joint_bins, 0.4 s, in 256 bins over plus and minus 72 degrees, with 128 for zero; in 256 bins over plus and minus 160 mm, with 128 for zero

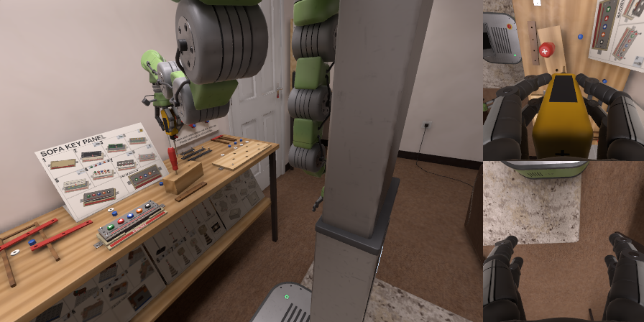R joints 94 -12 -2 80 158 78 65, 66 -423 609, 0 0 -100, 100 -1 0, 126, tips 18 -74 147, 18 74 147, -18 74 147, -18 -74 147. L joints -21 54 36 16 131 134 -27, 648 -27 1089, 0 -1 -100, 100 2 0, 33, tips 19 24 146, 18 -25 146, -18 -25 146, -18 26 146. Torso joints 758. Base. Camera -181 475 1330, 60 -68 -43, -78 -62 -9

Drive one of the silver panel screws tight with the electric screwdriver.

128 128 128 127 128 128 128 255 128 128 128 128 128 128 128 128 128 128 128 128 145 135 125 128 123 135 69 36 128 128 128 128 128 128 128 128 128 128 128 128 129 128 128 128
